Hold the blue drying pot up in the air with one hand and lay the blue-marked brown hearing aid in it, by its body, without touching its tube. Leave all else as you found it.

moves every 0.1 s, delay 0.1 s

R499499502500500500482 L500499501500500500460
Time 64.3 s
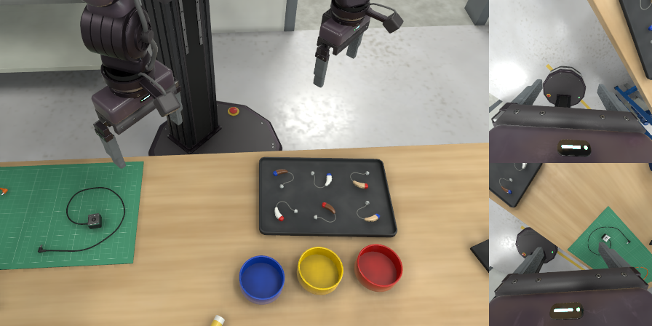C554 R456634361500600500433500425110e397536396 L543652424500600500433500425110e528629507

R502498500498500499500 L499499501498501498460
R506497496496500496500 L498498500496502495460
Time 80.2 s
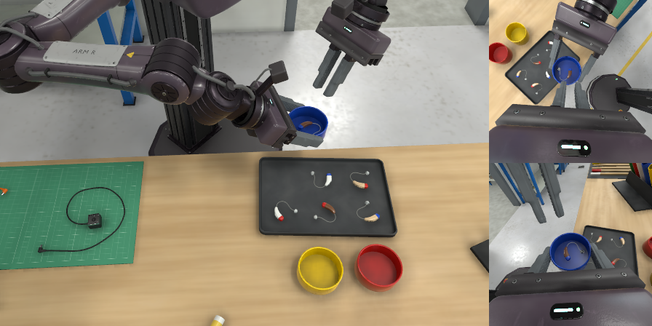C554 R526648382578558525531500405073e400613389 L531633390464589472438500578016e562567488

L514500515
L507500509
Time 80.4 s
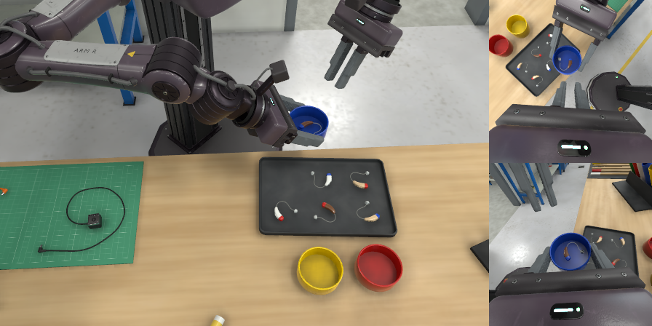C554 R526648382578558525531500405073e400613389 L536633395464589471438500578016e566567493

L503500504500500500500
hold
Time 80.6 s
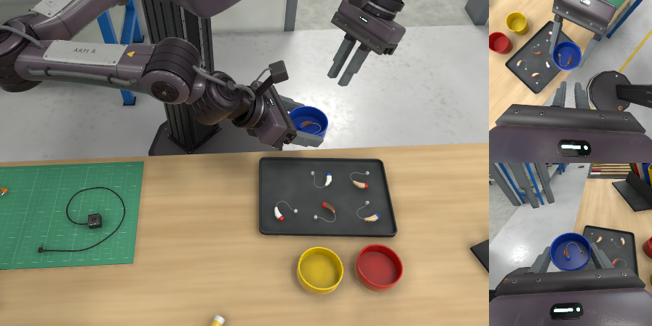C554 R526648382578558525531500405073e400613389 L537633396464589472438500579016e568567494

hold
L500499502
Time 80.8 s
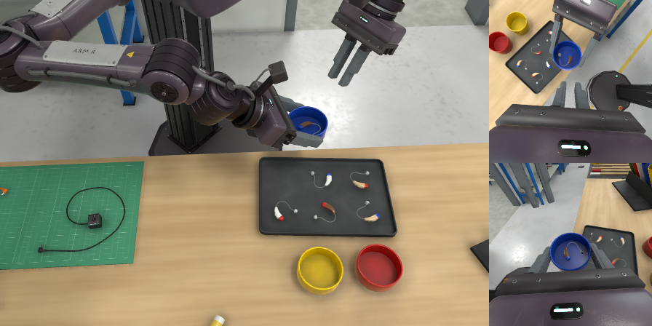C554 R526648382578558525531500405073e400613389 L537633396464589472438500578016e568567495

hold
hold
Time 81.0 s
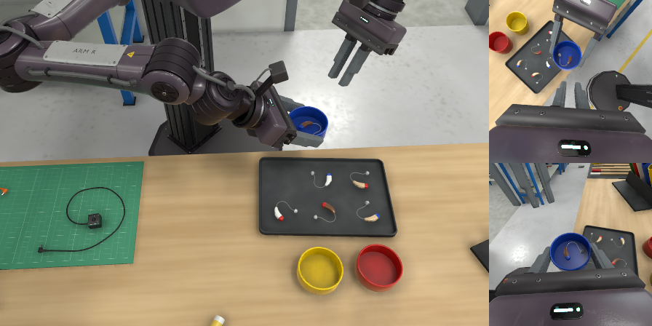C554 R526648382578558525531500405073e400613389 L537633396464589472438500578016e568567495

R498499496500504500500
R496499488500509500500
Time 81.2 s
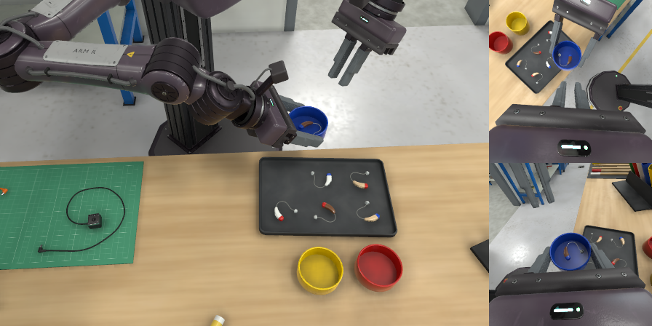C554 R526648381578558525530500405073e400613389 L537633396464589472438500578016e568567495

R492499477500513500500
R489498468500516500500
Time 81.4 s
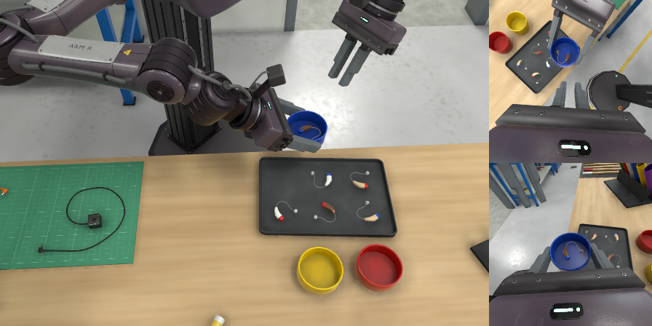C554 R524648376580558516519500402073e397607391 L537633396464589472438500578016e568567495

R487499460500518499500
R486499457500518499500
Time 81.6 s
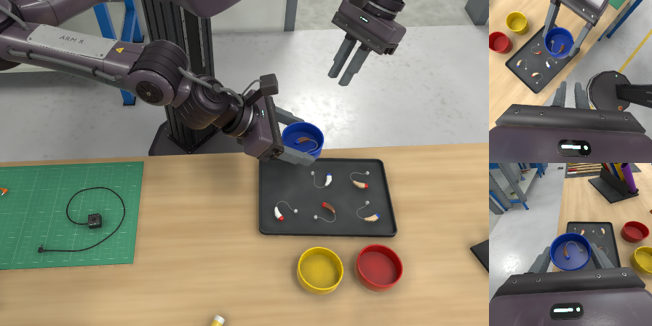C554 R522647369581558508509500400073e395604392 L537633396464589472438500578016e568567495

R485500456499518500500
R485501456499518500500
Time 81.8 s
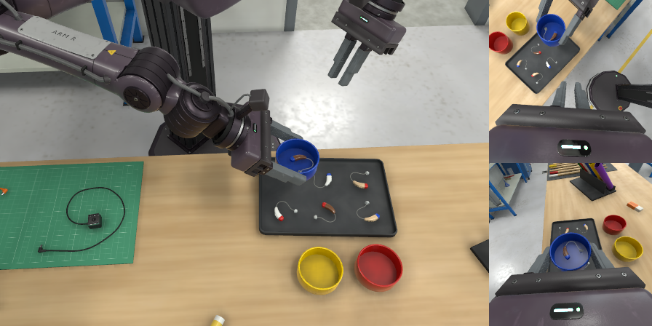C554 R519648359582557497496501400073e394598394 L537633396464589472438500578016e568567495

R485504456500518500500
R484509457500518500500
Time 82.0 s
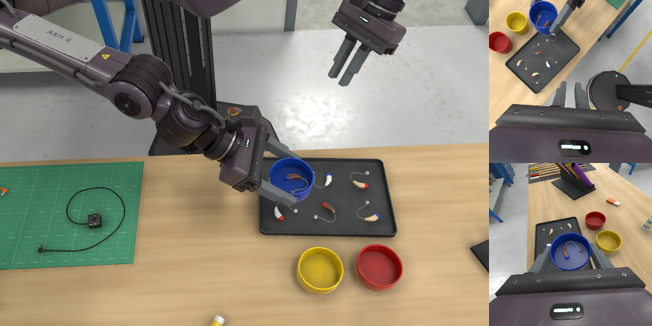C554 R516648348581557485482500402073e393596395 L537633396464589472438500578016e568567495

R484515457500518500500
R484520457500518500500
